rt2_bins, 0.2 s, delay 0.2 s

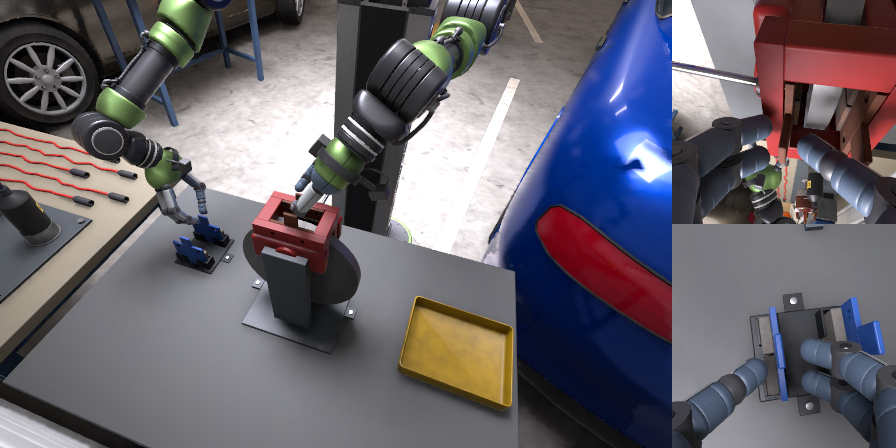R 491 -271 101, 13 46 -88, 99 -6 11, 21, tips 0 -19 146, 12 19 146, -12 19 146. L 539 15 288, -12 -54 -83, 99 -7 -10, 17, tips 0 18 145, 12 -16 146, -12 -16 146. Base. Camera 913 181 675, -64 -18 -74, -31 95 3

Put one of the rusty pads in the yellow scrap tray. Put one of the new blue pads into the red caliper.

0 128 129 128 128 128 128 212 128 128 128 128 128 128 128 128 128 128 128 128 128 128 128 221 128 128 128 128 128 128 128 128 128 128 128 128
